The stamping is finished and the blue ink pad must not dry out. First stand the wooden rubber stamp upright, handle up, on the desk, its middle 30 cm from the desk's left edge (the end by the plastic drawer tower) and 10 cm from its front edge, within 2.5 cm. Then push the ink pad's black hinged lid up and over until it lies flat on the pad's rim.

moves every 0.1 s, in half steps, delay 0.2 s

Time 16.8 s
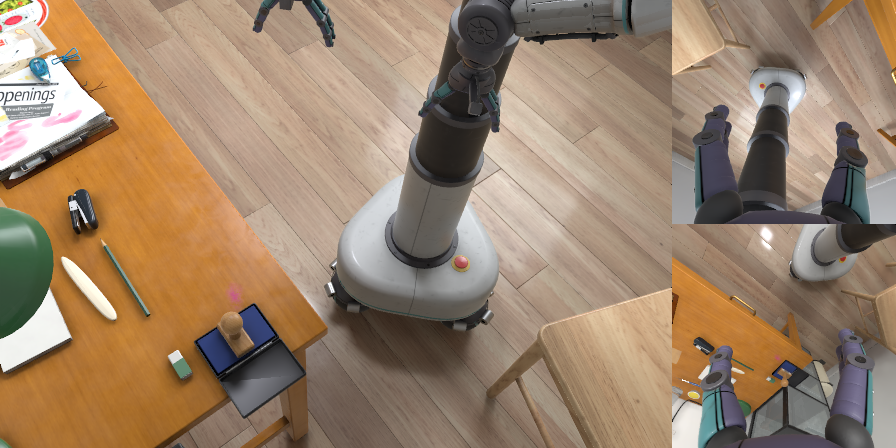C559 R487638407500600500598500481083t500450596i508549597m492549597e502542397 L543655386500600500402500519083t500550596i508451597m492451597e589585369

hold
R500502500 L500502500
R500508500e500508500 L500508500e500510500
R500518500e500518503 L500518500e500518500
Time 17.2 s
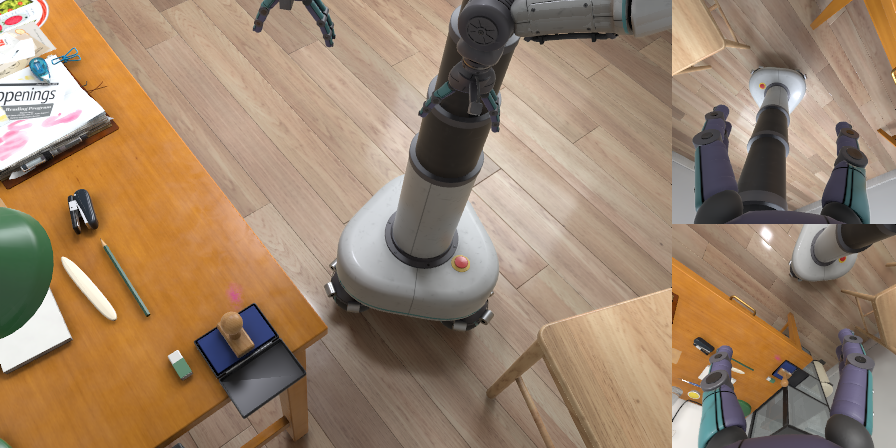C559 R487638407500600500598500481083t500450596i508549597m492549597e502542397 L543655386500600500402500519083t500550596i508451597m492451597e589585369

R500526500e500526503 L500526500e500526500
R502532501e499534502 L500532500e500534500
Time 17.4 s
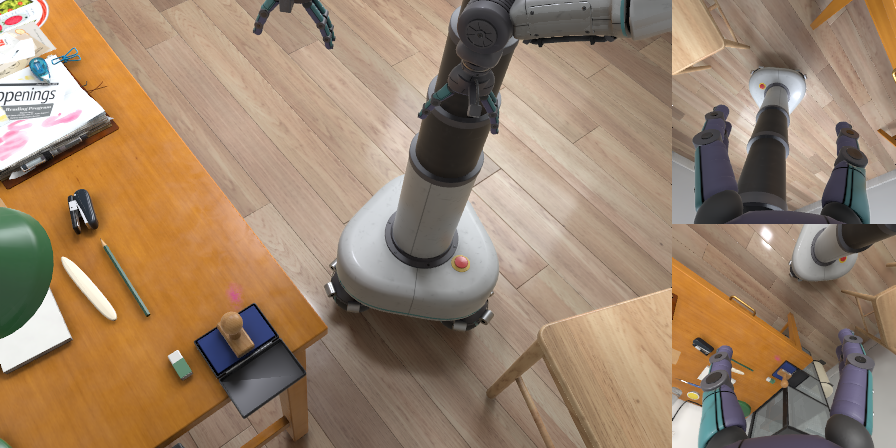C559 R487639407500600500598500481083t500450596i508549597m492549597e502543397 L543656386500600500402500519083t500550596i508451597m492451597e588585369

R502540501e501542496 L502540501e500540500
R500550500e504554488 L502548501e499546502
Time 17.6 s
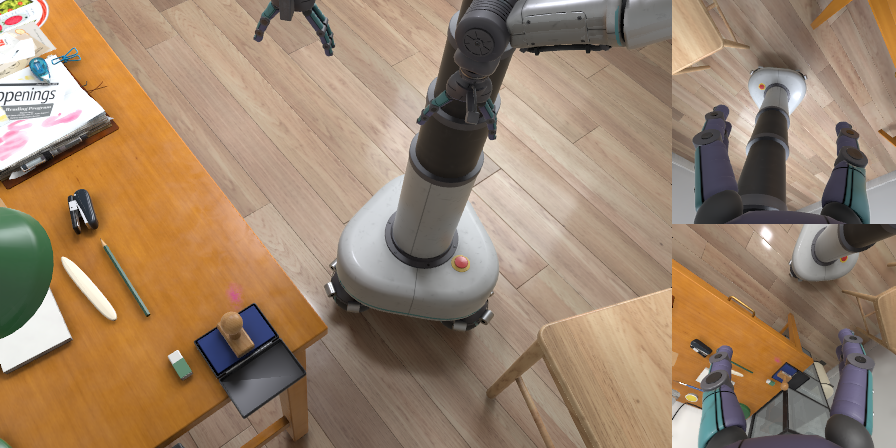C559 R487642407500600500598500481083t500450596i508549597m492549597e502546397 L543660386500600500402500519083t500550596i508451597m492451597e588588369

R500550500e503554490 L500550500e499548502
R500542500e500544497 L500544500e499544502
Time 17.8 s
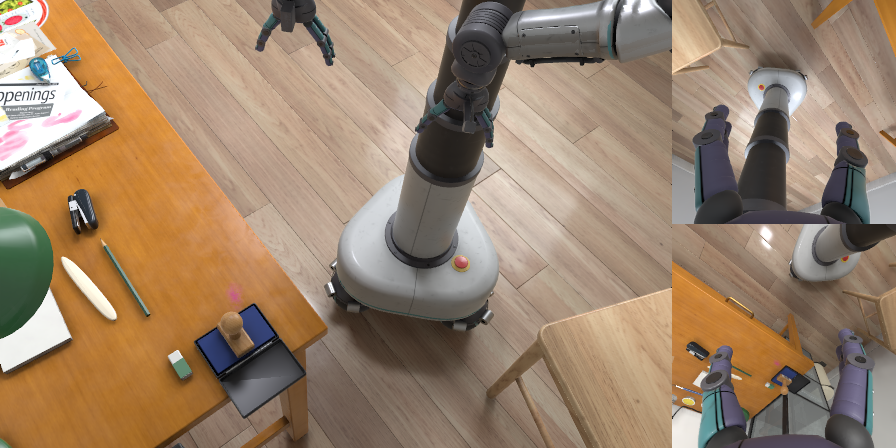C559 R487647407500600500598500481083t500450596i508549597m492549597e502551397 L543665386500600500402500519083t500550596i508451597m492451597e588593369

R500536503e499536502 L500536500e500536500
R500536503e499536502 L500536500e500536500
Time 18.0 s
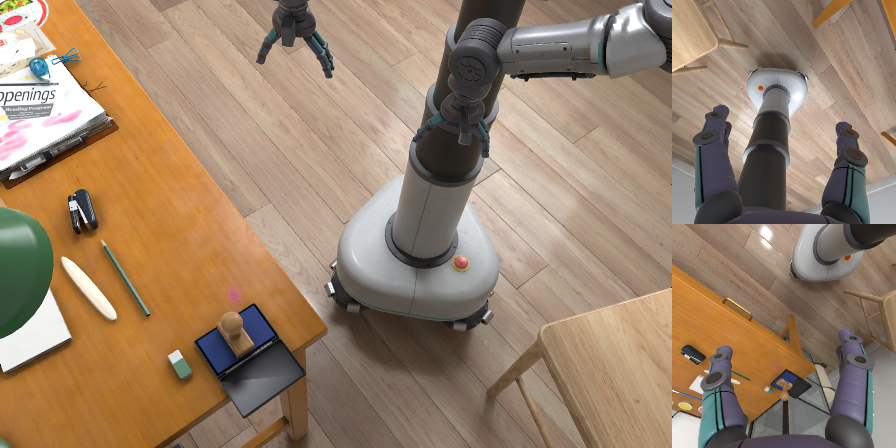C559 R487653407500600500598500481083t500450596i508549597m492549597e502557395 L543670386500600500402500519083t500550596i508451597m492451597e588598369

R500540500e501540498 L500538500e500540500
R500538500e502540501 L500538500e500540500
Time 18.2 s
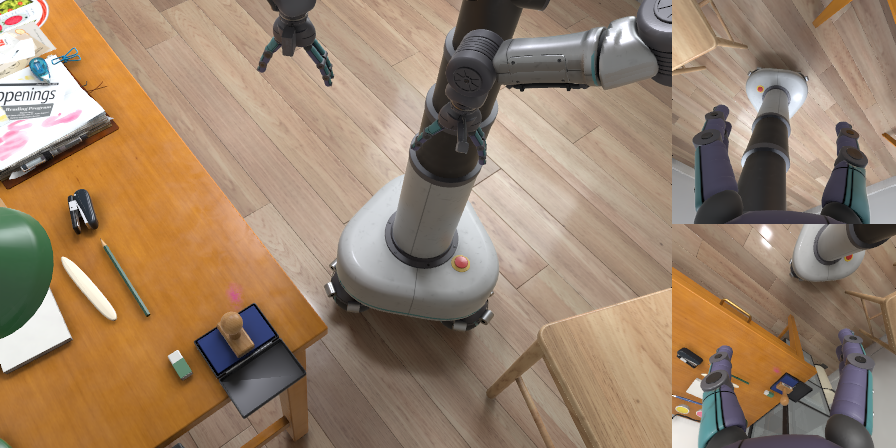C559 R487657407500600500598500481083t500450596i508549597m492549597e502561395 L543674386500600500402500519083t500550596i508451597m492451597e588602369

R500538500e502540501 L500540500e500540500
R500538500e499538502 L502538501e500538500
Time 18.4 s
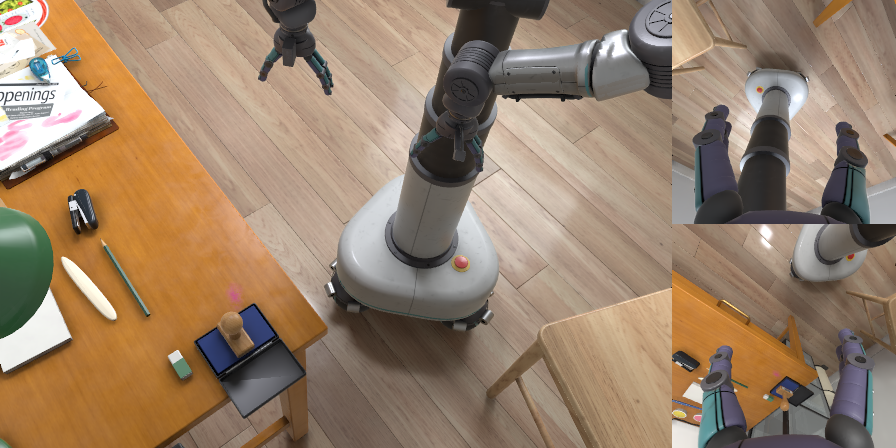C559 R487661407500600500598500481083t500450596i508549597m492549597e502565395 L543679386500600500402500519083t500550596i508451597m492451597e588607369

R500538500e499538502 L502536501e500538500
R502540501e500540500 L500540500e500540500
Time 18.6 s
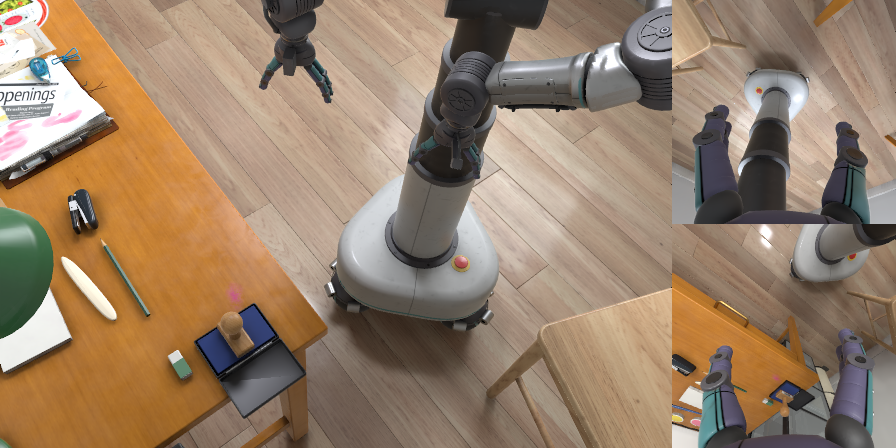C559 R487666407500600500598500481083t500450596i508549597m492549597e502570395 L543683386500600500402500519083t500550596i508451597m492451597e588611369

R502540501e500540500 L500540500e500542500
R500540500e501542498 L499540502e500542500
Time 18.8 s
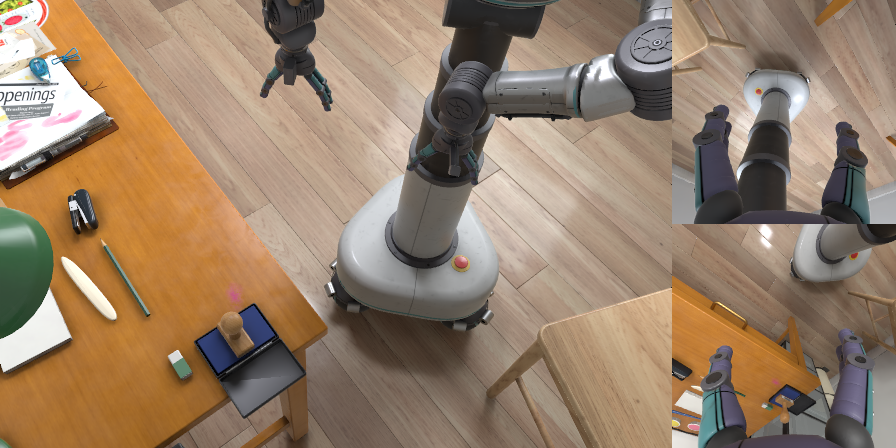C559 R487670407500600500598500481083t500450596i508549597m492549597e502574395 L543687386500600500402500519083t500550596i508451597m492451597e588615369

R500540500e500540500 L500540500e500540500
R500540500e500542500 L500540500e500540500
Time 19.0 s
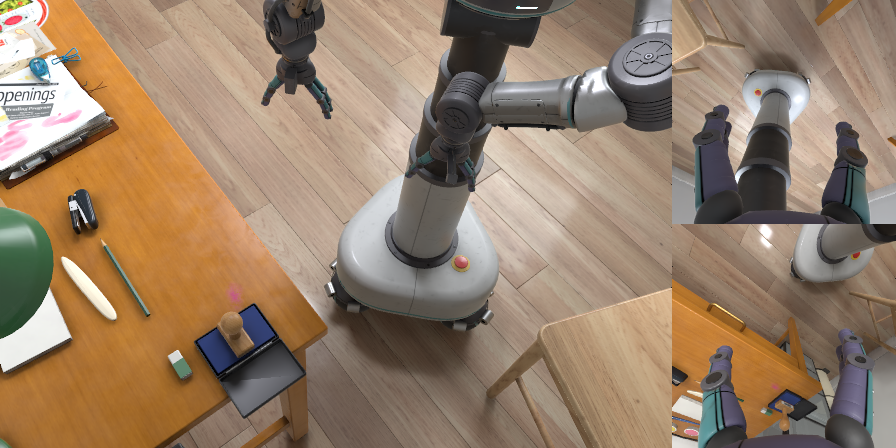C559 R487675407500600500598500481083t500450596i508549597m492549597e502578395 L543692386500600500402500519083t500550596i508451597m492451597e588620369

R500538500e499538502 L500538500e500538500
R499538502e500538500 L500538500e500538500
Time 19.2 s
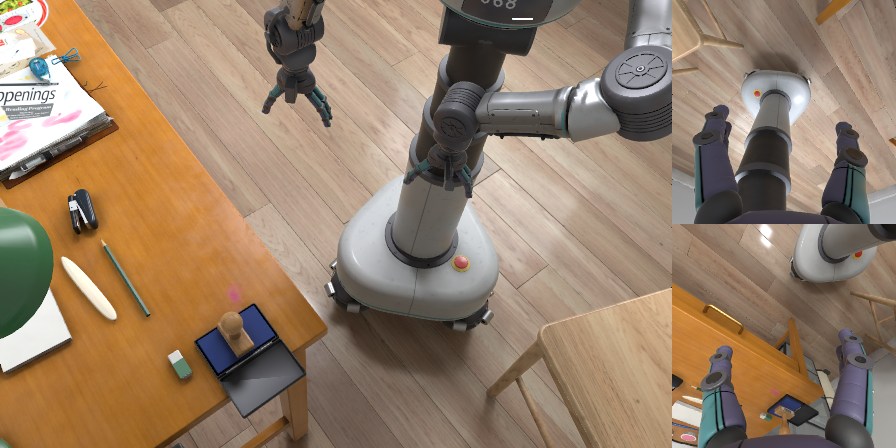C559 R487679407500600500598500481083t500450596i508549597m492549597e502583395 L543696386500600500402500519083t500550596i508451597m492451597e588625369

R499540502e500540500 L502540501e500540500
R502540501e499540502 L502540501e500540500
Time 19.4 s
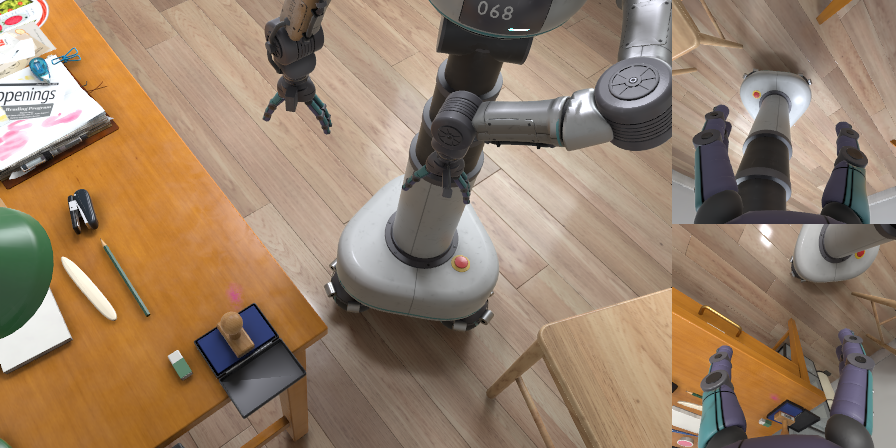C559 R487683407500600500598500481083t500450596i508549597m492549597e502587395 L543701386500600500402500519083t500550596i508451597m492451597e588629369

R502540501e500540500 L500540500e500540500
R500540500e500540500 L500540500e500542500
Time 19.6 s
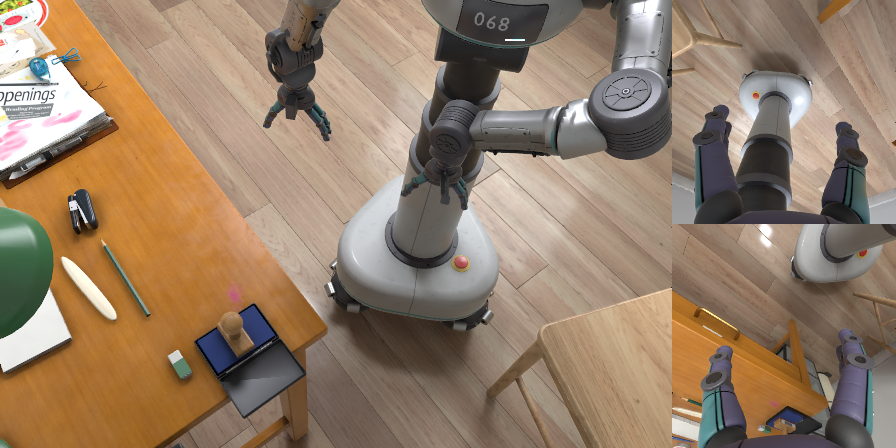C559 R487688407500600500598500481083t500450596i508549597m492549597e502592395 L543705386500600500402500519083t500550596i508451597m492451597e588633369

R500540500e500540500 L500540500e500542500
R500538500e500540500 L500538500e500540500
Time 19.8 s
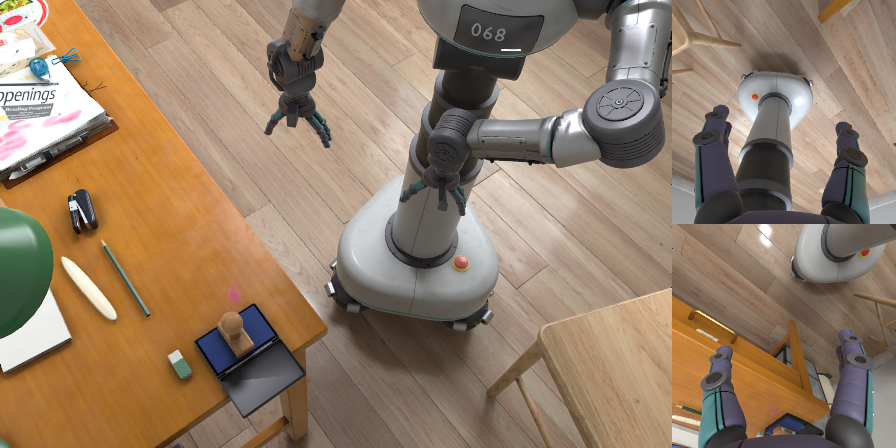C559 R487693407500600500598500481083t500450596i508549597m492549597e502596395 L543710386500600500402500519083t500550596i508451597m492451597e588638369

R500536500e500538500 L500536500e500538500
R500534500e500534503 L500534500e500536500
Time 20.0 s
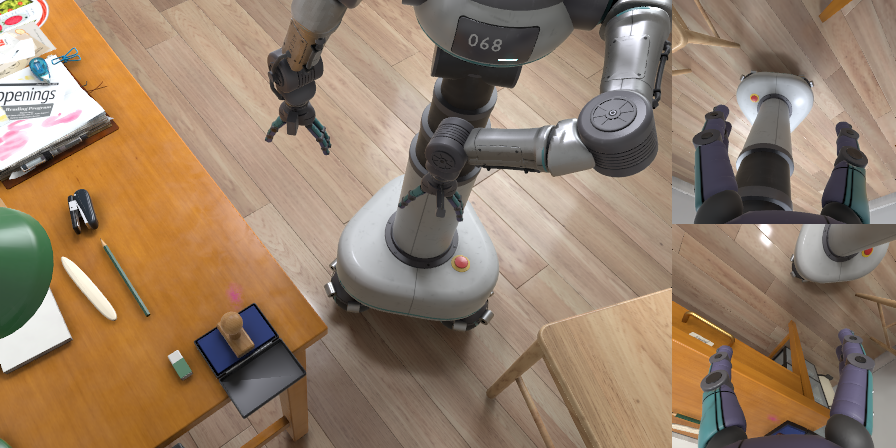C559 R487697407500600500598500481083t500450596i508549597m492549597e502601395 L543714386500600500402500519083t500550596i508451597m492451597e588642369

R500530500e497528510 L500530500e501532498
R500522500e496518512 L500522500e501526498
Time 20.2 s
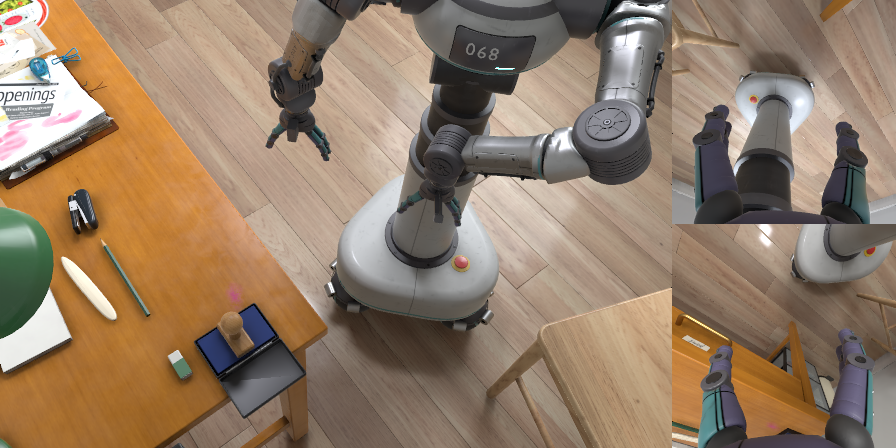C559 R487701407500600500598500481083t500450596i508549597m492549597e502605395 L543718386500600500402500519083t500550596i508451597m492451597e588647369

R500512500e498510506 L500512503
Re500504500
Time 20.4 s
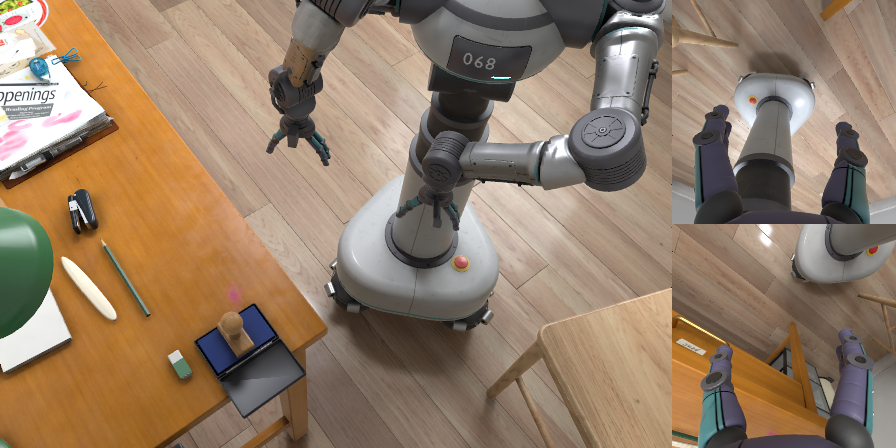C559 R487704407500600500598500481083t500450596i508549597m492549597e502608396 L543721386500600500402500519083t500550596i508451597m492451597e588650369

L500500500
hold
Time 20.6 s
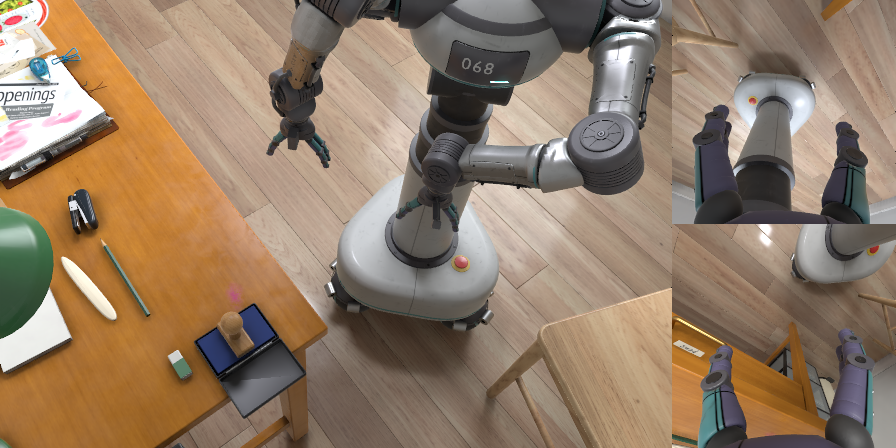C559 R487705407500600500598500481083t500450596i508549597m492549597e502609397 L543722386500600500402500519083t500550596i508451597m492451597e589652369

hold
R495492479493502502500t500503500i500497500m500497500
R488484452484502505500t500506500i500494500m500494500
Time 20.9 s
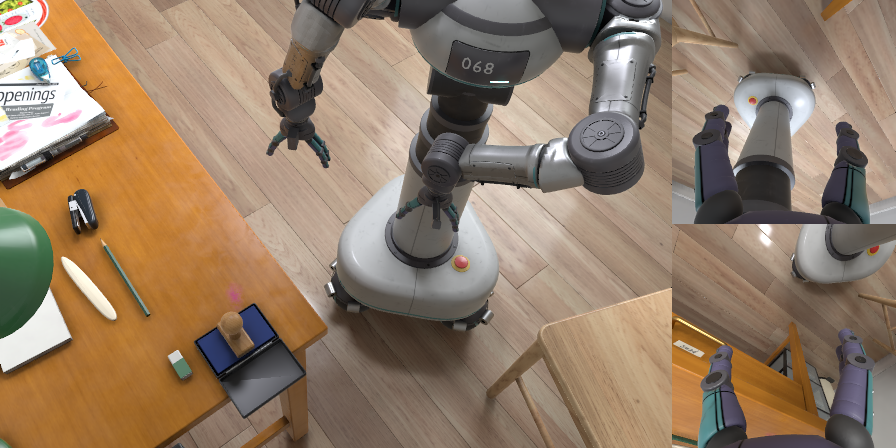C559 R487705407500600500598500481083t500450596i508549597m492549597e502609397 L543722386500600500402500519083t500550596i508451597m492451597e589652368

R482478430475504507500t500509500i500491500m500491500
R478472415470506508500t500510500i500490500m500490500
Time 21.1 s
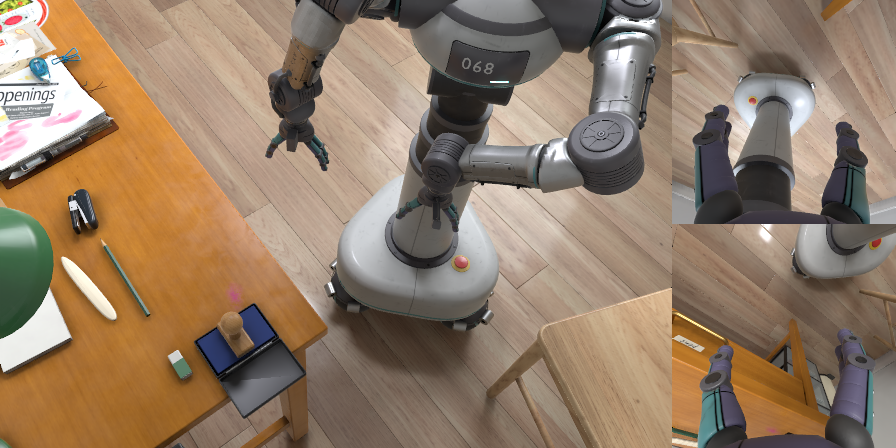C559 R486704404499600496598501480083t500452596i508547597m492547597e502609398 L543722386500600500402500519083t500550596i508451597m492451597e589652368

R475470405467506508500t500510500i500490500m500490500
R473468401466506510500t500508500i500496500m500496500
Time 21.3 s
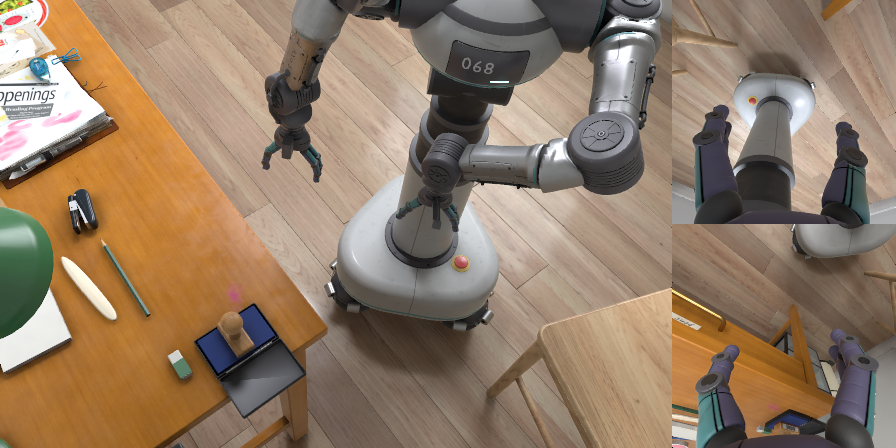C559 R484701395496599486598501479072t500458596i508541597m492541597e502606400 L543722386500600500402500519083t500550596i508451597m492451597e589652368

R476468401466506510500t500506500i500496500m500496500
R476468401466506510500t500501500i500500499m500500499
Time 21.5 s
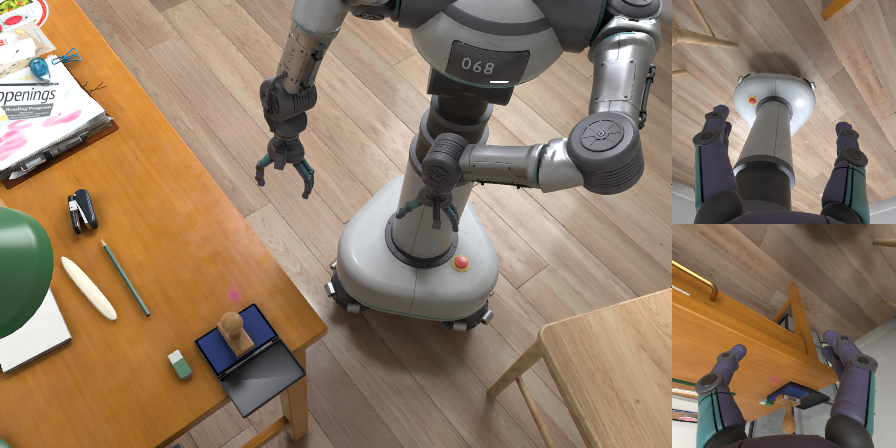C559 R481698384492596474597501476061t500464596i508535597m492535597e503605401 L543722386500600500402500519083t500550596i508451597m492451597e589652369

R473470401467504508500t500504501i500491500m500491500
R475470402467504508500t500496500i500499500m500499500
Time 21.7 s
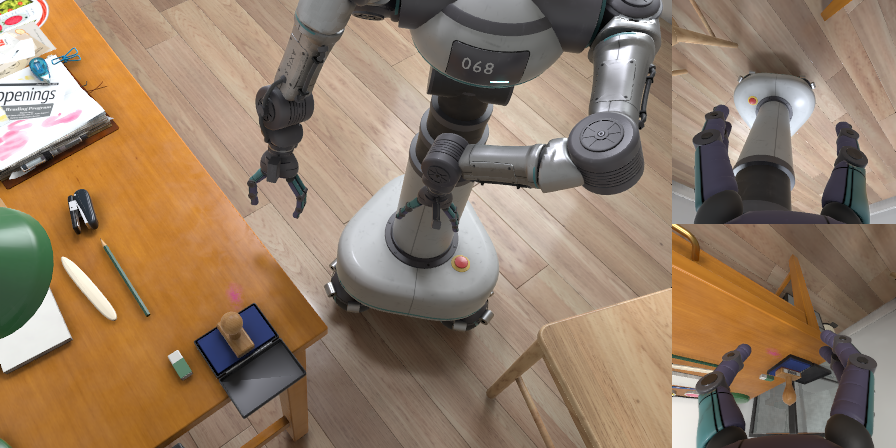C559 R478694373488592462596502474056t500467597i508534597m492534597e504605401 L543722386500600500402500519083t500550596i508451597m492451597e589652369

R475470405466506510500t500499499i500499500m500499500
R477472409468506509500t500505499i500496500m500496500
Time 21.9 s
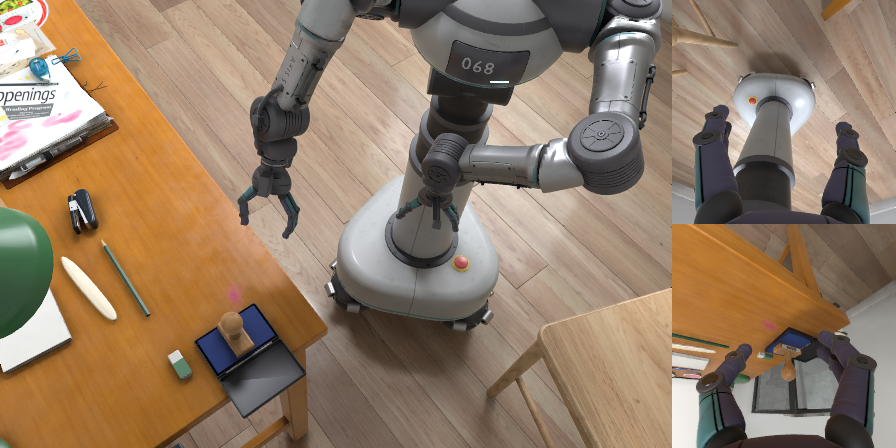C559 R475691362485586451596501472052t500468597i508531597m492531597e505606399 L543722386500600500402500519083t500550596i508451597m492451597e589652369

R482478427475504507500t500519497i500485498m500485498
R486484448482504504500t500501500i500501500m500501500
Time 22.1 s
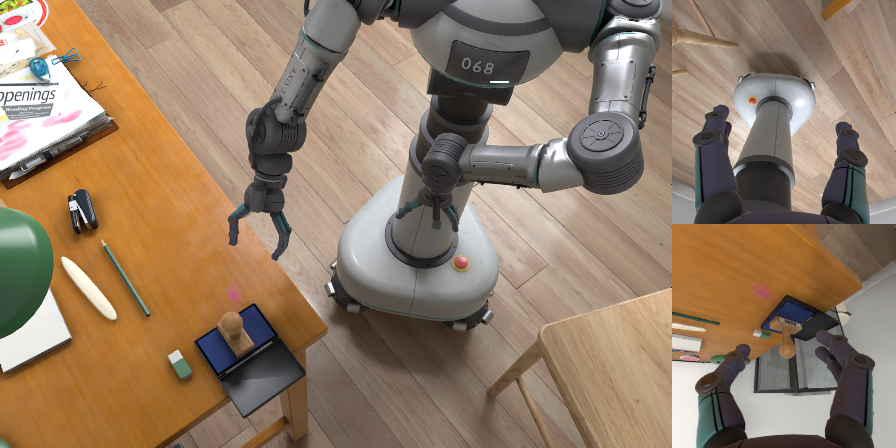C559 R472688351480578441595501470054t500466596i508531597m492531597e507608397 L543722386500600500402500519083t500550596i508451597m492451597e589652369

R492490474490502503500i500505500m500505500
R498496493
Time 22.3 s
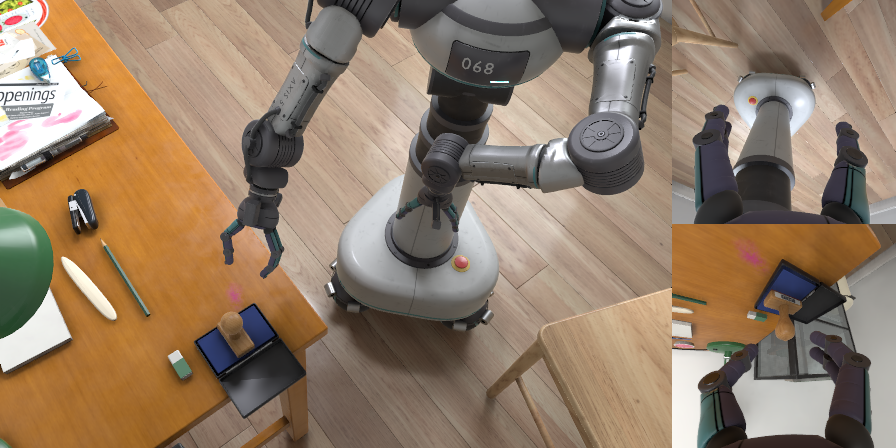C559 R471685344478573435595500468036t500476596i508523596m492523596e507611395 L543722386500600500402500519083t500550596i508451597m492451597e589652369

hold
hold
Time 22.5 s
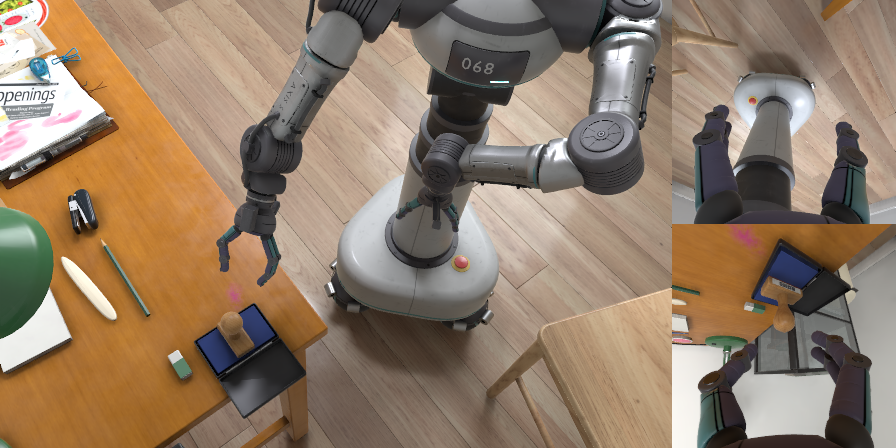C559 R470684342477571433595500468047t500470596i508529597m492529597e508612394 L543722386500600500402500519083t500550596i508451597m492451597e589652369

R497514488
R490530473
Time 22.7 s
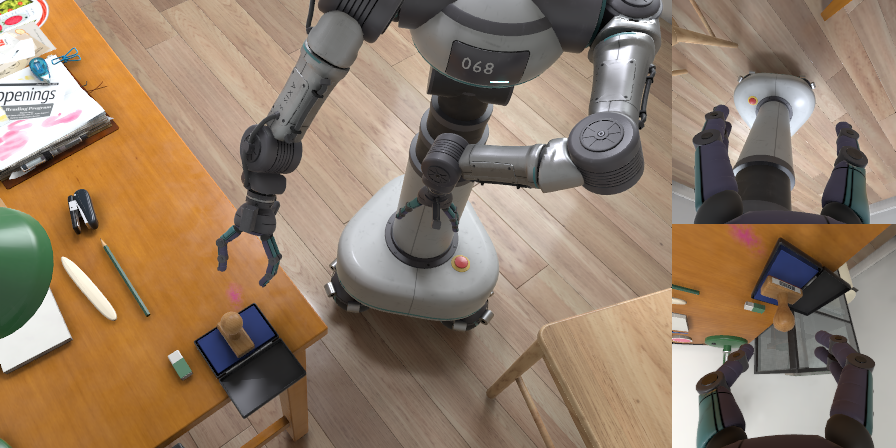C559 R470684342477571433595500468051t500469596i508531597m492531597e508612394 L543722386500600500402500519083t500550596i508451597m492451597e589652369

R485544459
R484550454
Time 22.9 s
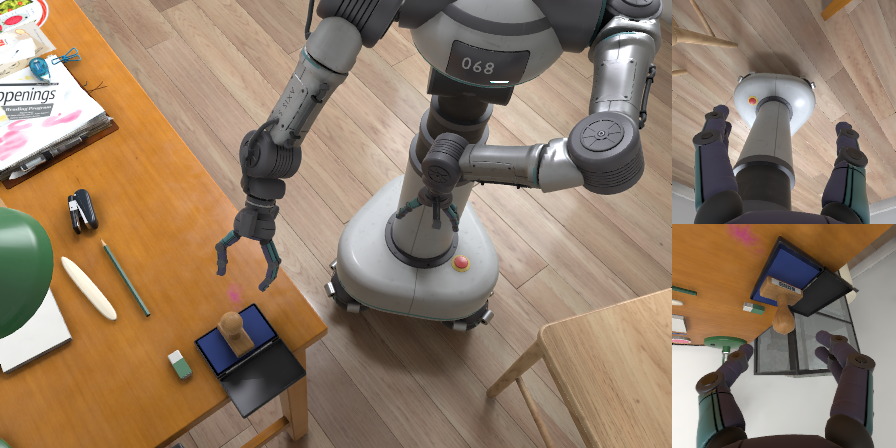C559 R469687340477571433595500468052t500468596i508531597m492531597e507613393 L543722386500600500402500519083t500550596i508451597m492451597e589652369

R486544458
R488532469
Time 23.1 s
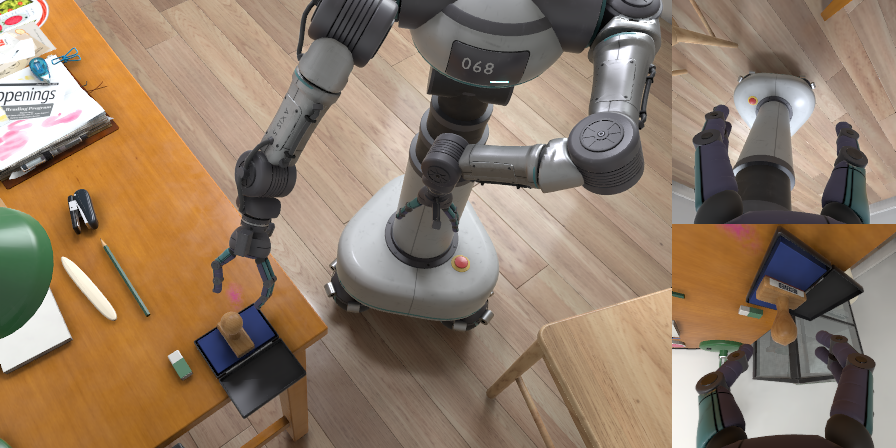C559 R468692335477571433595500468052t500468596i508531597m492531597e505619391 L543722386500600500402500519083t500550596i508451597m492451597e589652369

R493516485
R498504496
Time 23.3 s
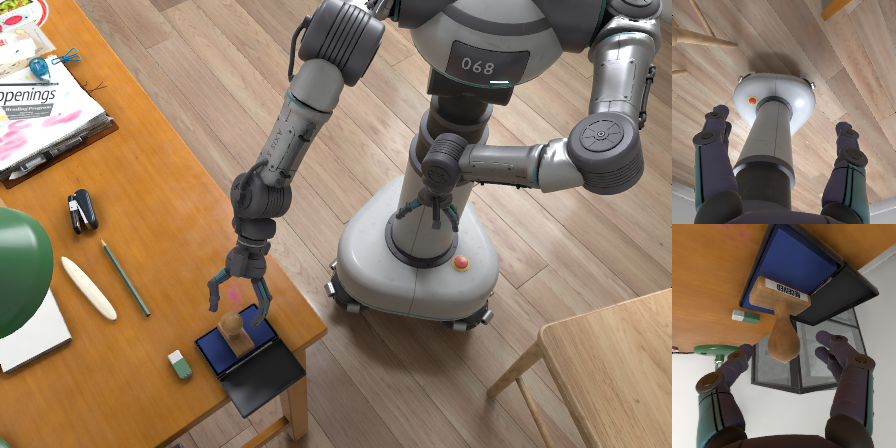C559 R466696331477571433595500468052t500468596i508531597m492531597e502625389 L543722386500600500402500519083t500550596i508451597m492451597e589652369

hold
hold
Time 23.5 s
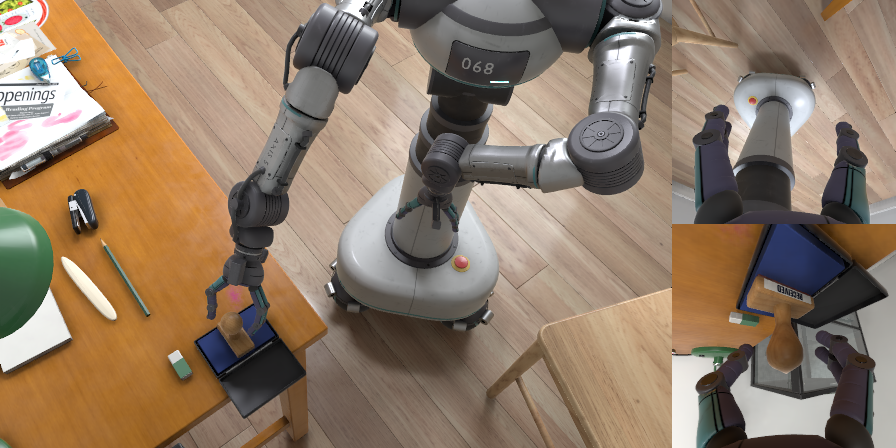C559 R465698329477571433595500468052t500468596i508531597m492531597e500627388 L543722386500600500402500519083t500550596i508451597m492451597e589652369

Rt500502500i500498500m500498500
Rt500506500i500495500m500495500
Rt500509500i500491500m500491500
Rt500511500i500489500m500489500
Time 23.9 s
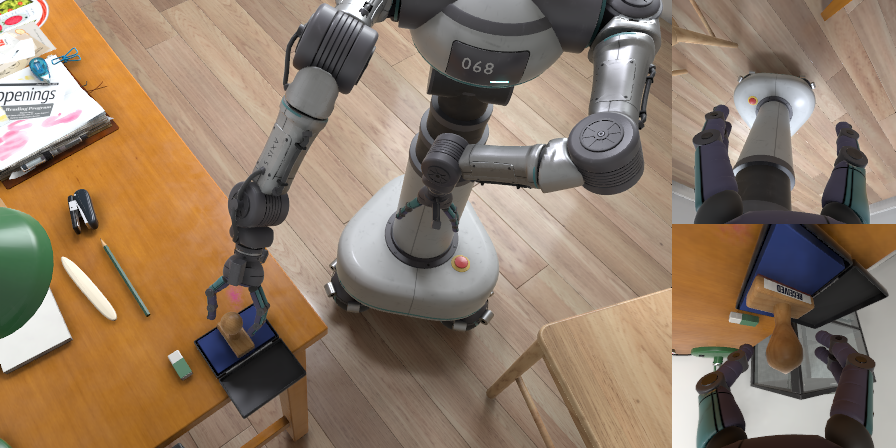C559 R465698329477571433595500468050t500469596i508530597m492530597e500627388 L543722386500600500402500519083t500550596i508451597m492451597e589652369

Rt500510500i500488500m500488500
Rt500504500i500495500m500495500 L500500500
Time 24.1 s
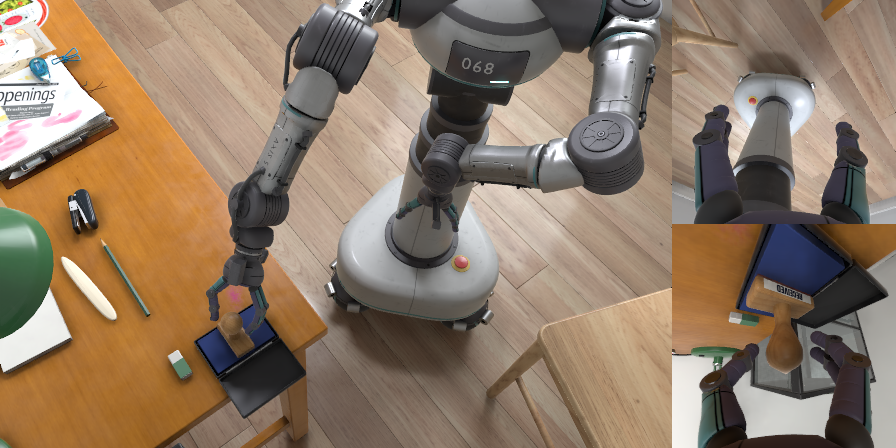C559 R465698329477571433595500468039t500475596i508525597m492525597e500627388 L543722386500600500402500519083t500550596i508451597m492451597e589652369

Rt500507498i500495499m500495499
Rt500515495i500491497m500489497
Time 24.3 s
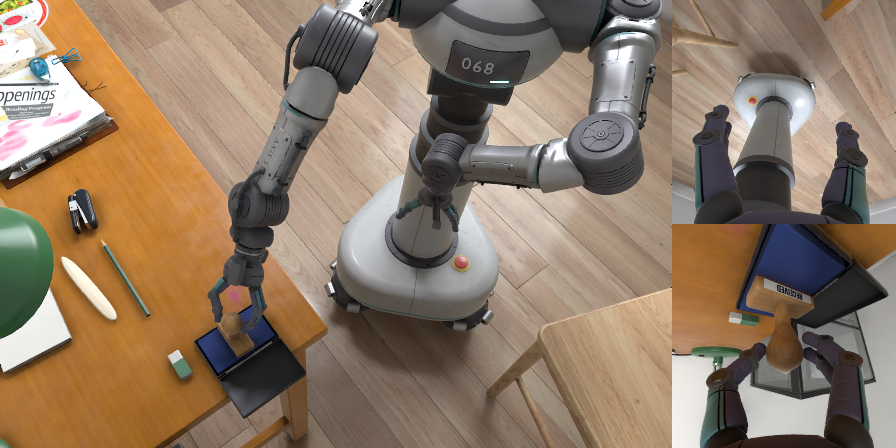C559 R465698329477571433595500468027t500480596i508519597m492519597e500627388 L543722386500600500402500519083t500550596i508451597m492451597e589652369

Rt500521491i500485495m500483494
Rm500482494
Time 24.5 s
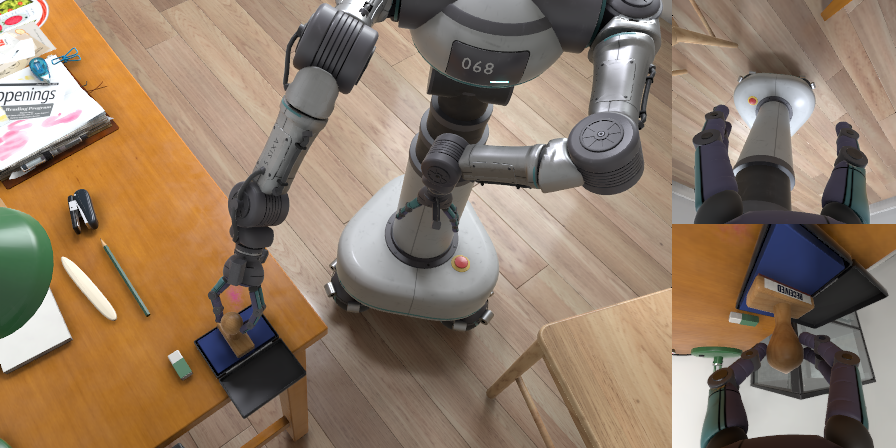C559 R465698329477571433595500468025t500482596i508517596m492519597e500627388 L543722386500600500402500519083t500550596i508451597m492451597e589652369

Rt500513495i500491497m500485495
hold
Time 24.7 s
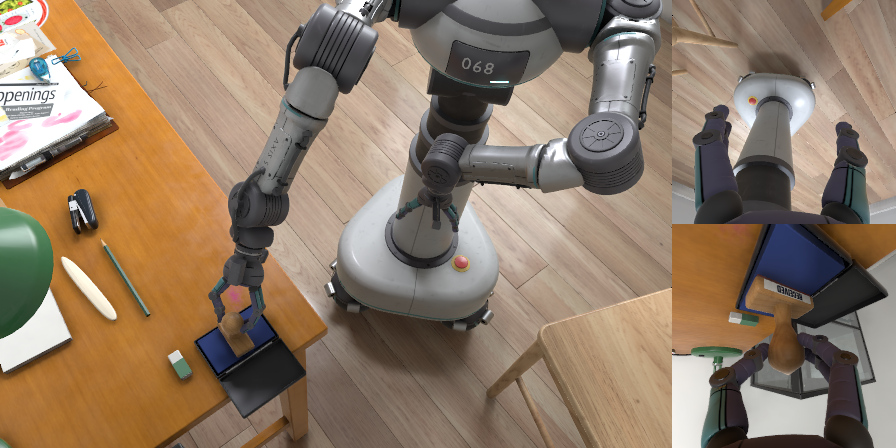C559 R466698329477571433595500468022t500484595i508515596m492519597e500627388 L543722386500600500402500519083t500550596i508451597m492451597e589652369

hold
R499476502
R496452509500502500500
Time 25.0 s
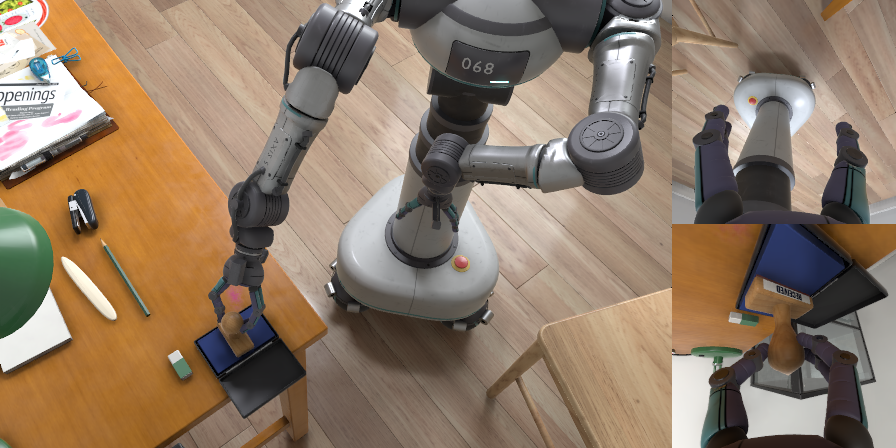C559 R466698329477571433595500468022t500484595i508515596m492519597e500627388 L543722386500600500402500519083t500550596i508451597m492451597e589652369

R480452537500506500500
R461464566500510500500
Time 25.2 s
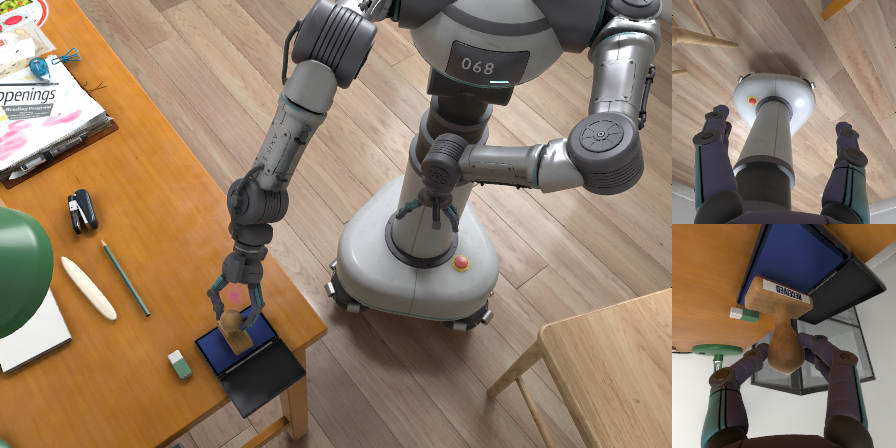C559 R465694330477571433595500468022t500484595i508515596m492519597e500626389 L543722386500600500402500519083t500550596i508451597m492451597e589652369

R450480585500514500500
R446494594499516502500
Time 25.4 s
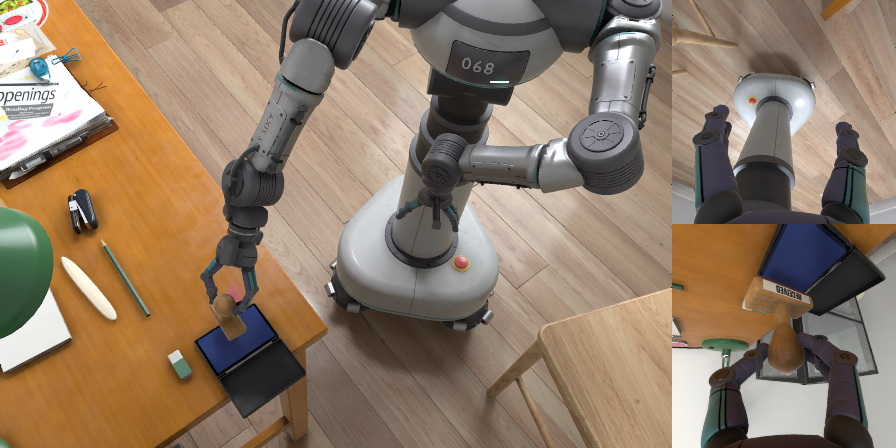C559 R462690335475571434594500465022t500484595i508515596m492519597e499620391 L543722386500600500402500519083t500550596i508451597m492451597e589652369

R446500594499516502500
R446500594500516500500
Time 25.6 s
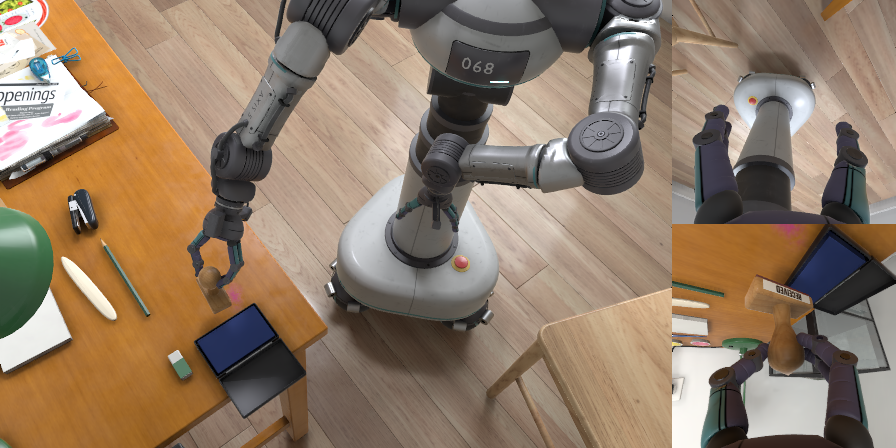C559 R456688345471571435592500460022t500484595i508515596m492519597e499616393 L543722386500600500402500519083t500550596i508451597m492451597e589652369

R445500596500516500500
R444502593500516500500
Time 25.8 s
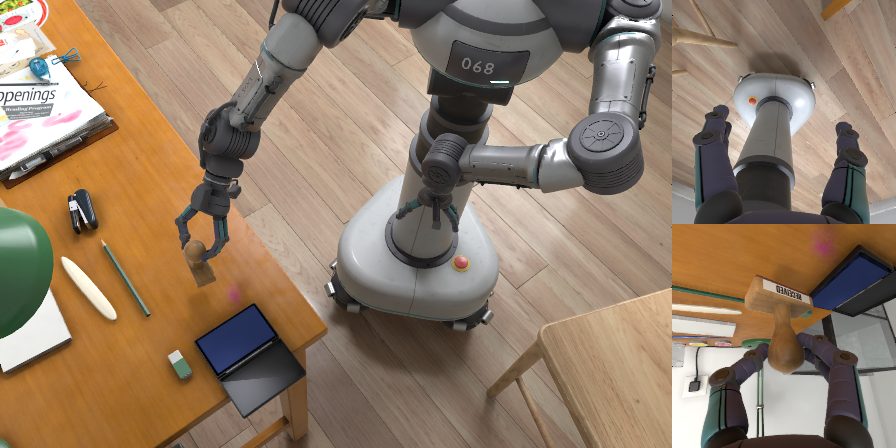C559 R450688355467570437589500454022t500484595i508515596m492519597e498615395 L543722386500600500402500519083t500550596i508451597m492451597e589652369

R448512588500516500500
R455524578500514500500
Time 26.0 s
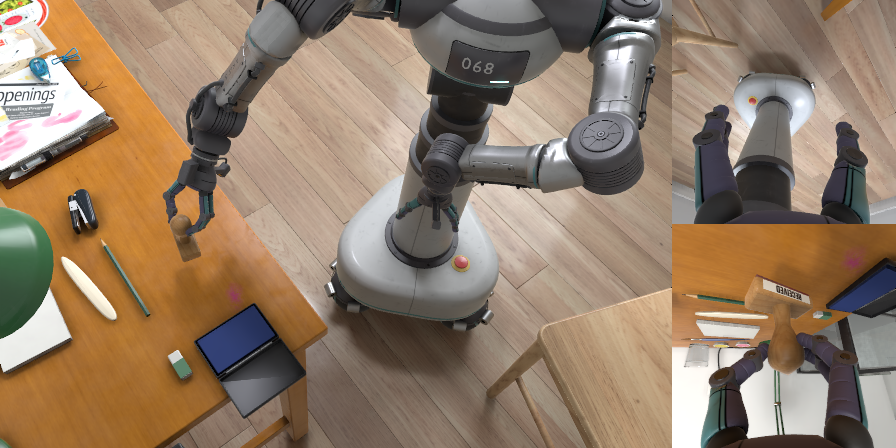C559 R444688366464570439586500449022t500484595i508515596m492519597e494614397 L543722386500600500402500519083t500550596i508451597m492451597e589652369

R471536550500510500500
R487542521
